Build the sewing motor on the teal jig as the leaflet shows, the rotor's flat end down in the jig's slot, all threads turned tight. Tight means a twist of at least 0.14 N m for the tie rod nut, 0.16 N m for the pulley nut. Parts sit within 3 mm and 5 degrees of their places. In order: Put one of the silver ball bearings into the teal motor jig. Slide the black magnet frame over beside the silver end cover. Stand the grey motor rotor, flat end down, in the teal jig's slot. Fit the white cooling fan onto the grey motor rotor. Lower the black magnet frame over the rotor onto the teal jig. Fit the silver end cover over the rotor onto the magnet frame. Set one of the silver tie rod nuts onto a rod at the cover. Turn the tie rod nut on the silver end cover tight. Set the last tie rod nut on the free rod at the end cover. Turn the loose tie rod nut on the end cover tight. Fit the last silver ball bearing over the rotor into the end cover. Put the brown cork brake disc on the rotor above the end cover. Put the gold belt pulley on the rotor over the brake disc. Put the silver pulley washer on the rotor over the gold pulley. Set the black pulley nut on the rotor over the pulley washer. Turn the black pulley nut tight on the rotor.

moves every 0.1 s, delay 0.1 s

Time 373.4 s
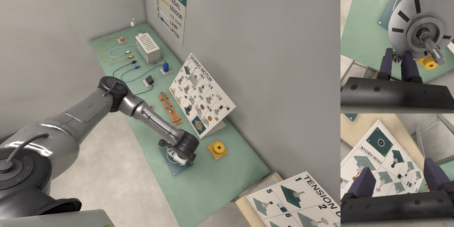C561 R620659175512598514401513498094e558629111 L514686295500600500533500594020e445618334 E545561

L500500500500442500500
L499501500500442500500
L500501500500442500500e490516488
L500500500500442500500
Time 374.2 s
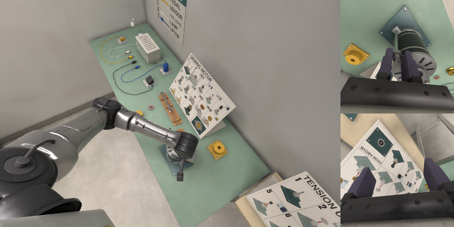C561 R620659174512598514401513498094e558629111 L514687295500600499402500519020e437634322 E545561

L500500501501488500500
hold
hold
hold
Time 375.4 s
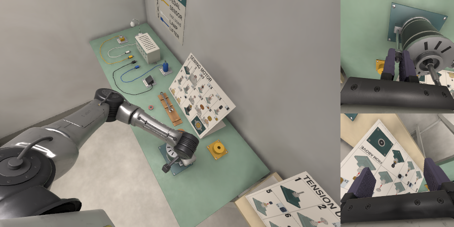C561 R620659175512598514401513498094e558629111 L514686295501600499469501595012e441624330 E545561

L497500501501557501500
L497500501500558501500e511480512
L497500502500558501500
L497500502501558501500
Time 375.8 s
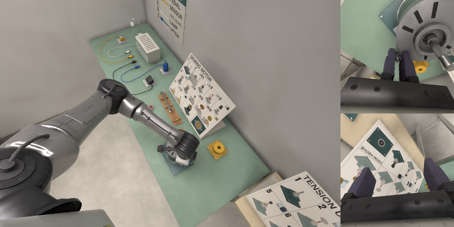C561 R620659175512598514401513498094e558629111 L514686294501600499550501587012e446617334 E545561

L497500502501557500500
L497500503501557500500e512480509
L498500503501558500500
L498500503501557501500
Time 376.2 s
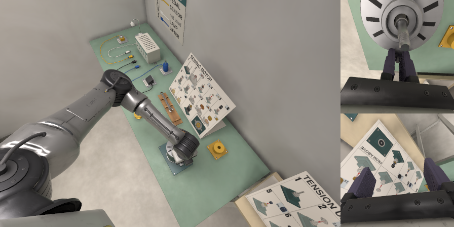C561 R620659174512598514401513498094e558629111 L514687294501600499598500521012e451609338 E545561

L499500503501557500500
L499500503501557500500
L499500503501558500500
L500500503501558500500e517479504
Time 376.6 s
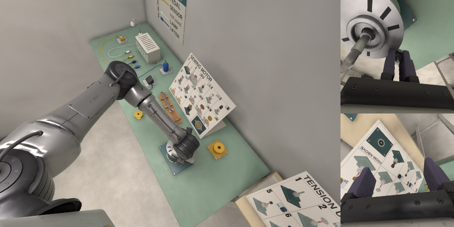C561 R620659175512598514401513498094e558629111 L513687294500600499581499441012e457602340 E545561

L500500503501558499500
L501500502501557499500
L501500502501558500500
L501500501501558500500
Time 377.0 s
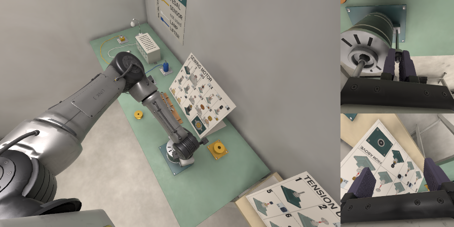C561 R620659175512598514401513498094e558629111 L513687295500600499510499400012e464594341 E545561

L501500501500554500500
L500500500500535500500
hold
hold
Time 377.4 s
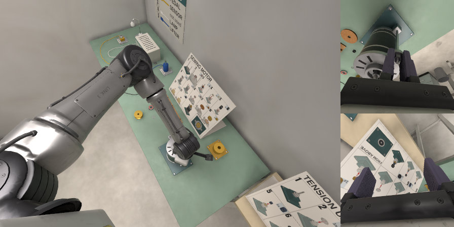C561 R620659175512598514401513498094e558629111 L514687295500600500459500409014e469589340 E545561

hold
L500500501500500500510
hold
hold
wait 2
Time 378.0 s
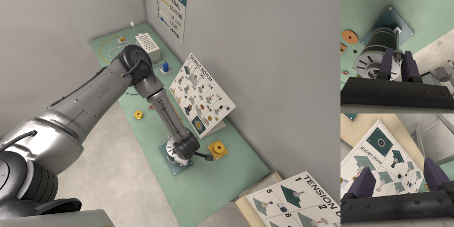C561 R620659175512598514401513498094e558629111 L514687295500600500459500409024e469589340 E545561

hold
L500496499
L500490499
L500484500
L500479501
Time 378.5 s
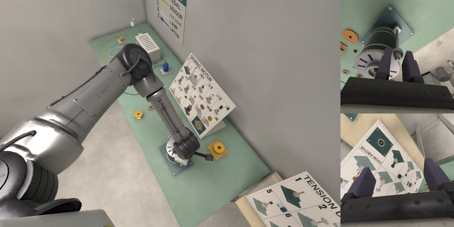C561 R620659175512598514401513498094e558629111 L514684295500600500459500409024e468587341 E545561

L500482501
L500491500
hold
hold
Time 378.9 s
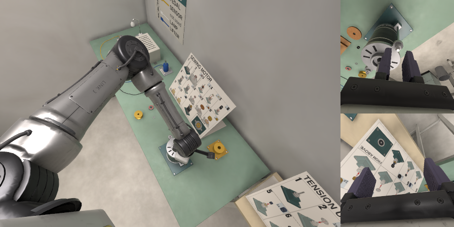C561 R620659175512598514401513498094e558629111 L514678295500600500459500409024e467583342 E545561

hold
L502489505500491500500
L504479511500480500500e492485505
L507475517500468500500e488485506
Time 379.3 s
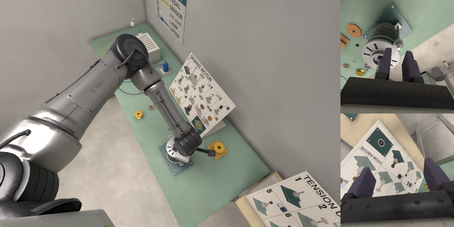C561 R620659175512598514401513498094e558629111 L514673297500600500473500404024e466580343 E545561

L507479520500460500500
L506487520500457500500
L504494520500457500500
L502498518500457500500
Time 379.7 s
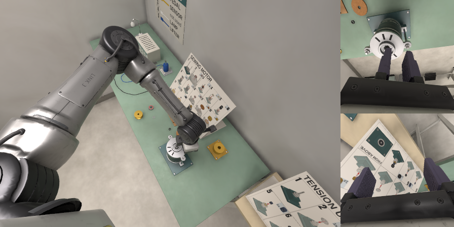C561 R620659175512598514401513498094e558629111 L517667306500600500534500406024e459579345 E545561

L500500517500456500500
L497501516500456500500
L495500515500456500500e486504502
L493500513500457500500
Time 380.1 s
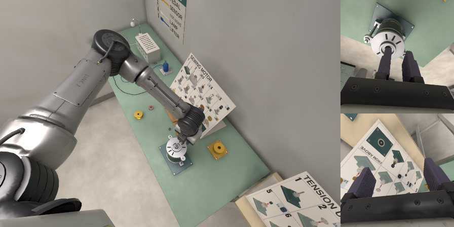C561 R620659175512598514401513498094e558629111 L516667313500600500584500446024e452582346 E545561

L492500512500456500500
L489501511500456500500
L486502510500456500500
L484506508500456500500e481505501
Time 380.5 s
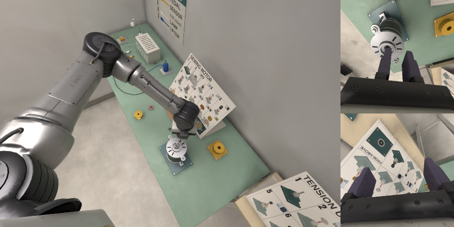C561 R620659175512598514401513498094e558629111 L511668317500600500600500509024e444585346 E545561

L482511506500456500500e481507500
L481518506500457500500
L479525505500458500500
L481526503500465500500
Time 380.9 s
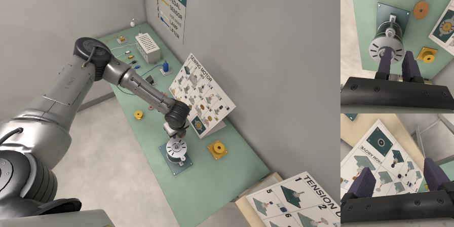C561 R620659175512598514401513498094e558629111 L503675320500600500574500567024e435590346 E545561

L486523502500474500500
L493514501500486500500
hold
hold
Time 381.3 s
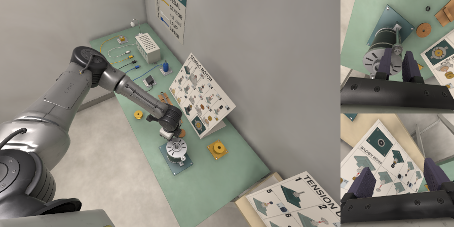C561 R620659175512598514401513498094e558629111 L499681320500600500556500583024e432595344 E545561

L500499500500500500500
hold
L499503500
L499510501501500501500
L499513500
L499512499
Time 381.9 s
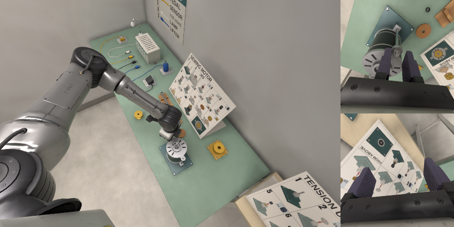C561 R620659175512598514401513498094e558629111 L499684321499600500555500583024e433596344 E545561

L500508500500500500476
hold
hold
hold
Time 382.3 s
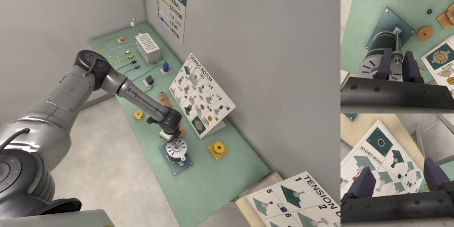C561 R620659175512598514401513498094e558629111 L499687320499600500555500583024e433597344 E545561

hold
hold
hold
hold
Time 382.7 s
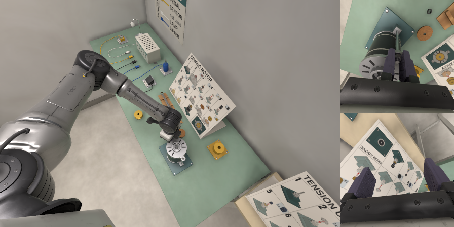C561 R620659175512598514401513498094e558629111 L499687320499600500555500583012e433597344 E545561

L500500500500511500500
L500500500500532500500e506491503
L500500500500548500500
L500500500500552500500
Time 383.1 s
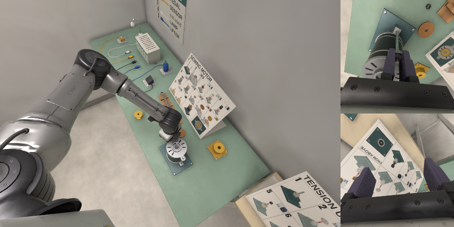C561 R620659175512598514401513498094e558629111 L499687320500600500578500563013e436595345 E545561

L500500500500542500500
L500500500500521500500
hold
hold
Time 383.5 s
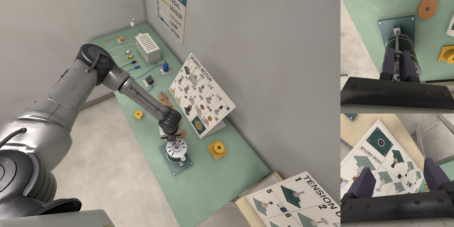C561 R620659175512598514401513498094e558629111 L499687321500600501598500520014e437593345 E545561

L500500500500500500510
hold
hold
hold
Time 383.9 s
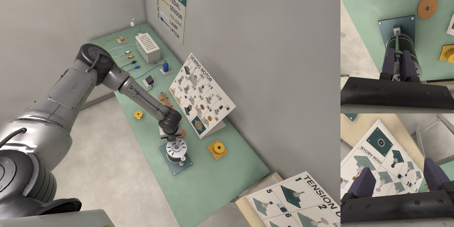C561 R620659175512598514401513498094e558629111 L499687321500600501598500520023e437593345 E545561

L500498500
L500493500
L500486500
L500481500
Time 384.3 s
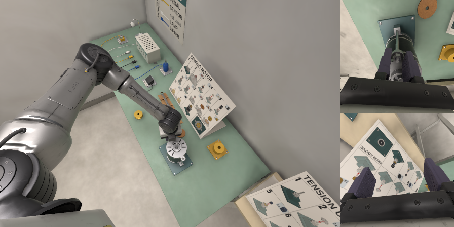C561 R620659175512598514401513498094e558629111 L499685320500600500598500520024e436591345 E545561

L500480500
L500487500
hold
hold
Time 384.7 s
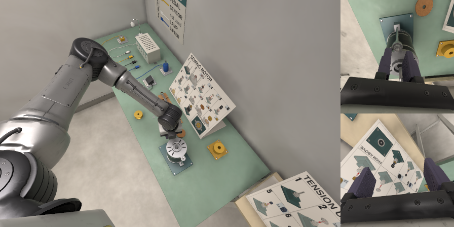C561 R620659175512598514401513498094e558629111 L499678320500600501598500520024e434588346 E545561

hold
hold
L494503513505505501525e499495501
L487506526510510502500e496494501
L482511538515515502500e490495501
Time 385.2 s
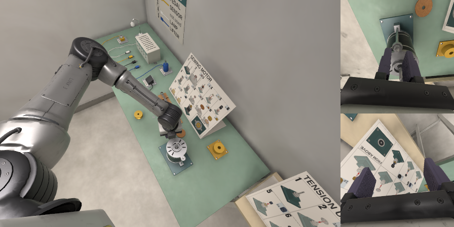C561 R620659174512598514401513498094e558629111 L497679324499600505599500515024e434587346 E545561

L479516544517518501500e487501499
L479520545518518499500
L479523545518518498500e478514495
L480524545518518497500e477516494
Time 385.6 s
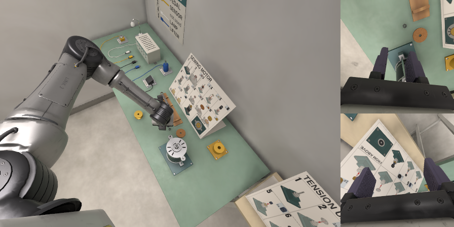C561 R620659175512598514401513498094e558629111 L488686342503595530599500489044e426589345 E545561

L480524544518518496500
L482522544518518494500
L481523544518518493500
L481523542517518492500
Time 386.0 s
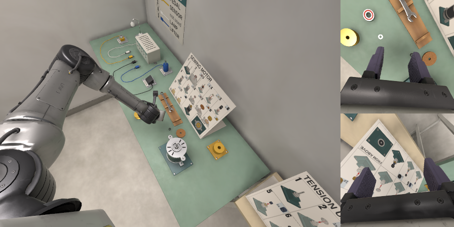C561 R620659175512598514401513498094e558629111 L480696362520584551593500463049e418595342 E545561

L482522541515517491500
L485519535513515491500
L487516529511513492500e482528483
L489514526509512493500e482531480
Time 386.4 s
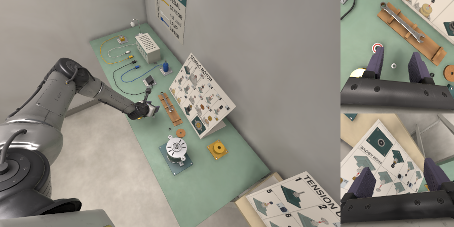C561 R620659175512598514401513498094e558629111 L473705378542568560581500442049e411606337 E545561

L488513524508510493500
L489511521507509493500
L493508514505506495500
L497504506502503498500
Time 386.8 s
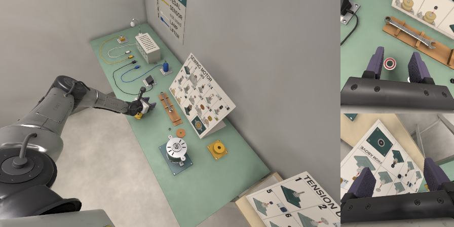C561 R620659175512598514401513498094e558629111 L468710388557557559572500431049e409616330 E545561

L500501501
hold
hold
L501512500
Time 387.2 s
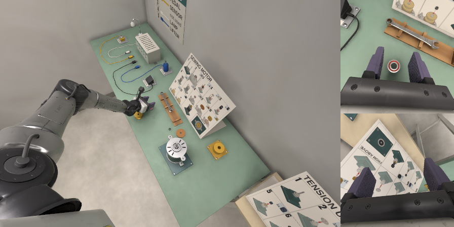C561 R620659175512598514401513498094e558629111 L468711388558556559571500429049e409616330 E545561

L502523501
L503526499
L501522500
L499515501
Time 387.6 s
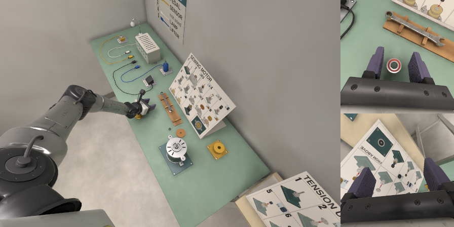C561 R620659174512598514401513498094e558629111 L469720388559556559571500429049e417625327 E545561

L499508500
L500504500
hold
L500502500500500499460
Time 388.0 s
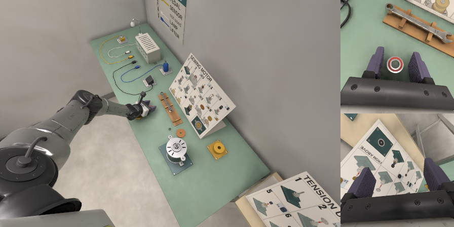C561 R620659175512598514401513498094e558629111 L468723389558556559571500430049e419626326 E545561

L500501499501500499460
L500501499501500499460
hold
L500501499501500499460
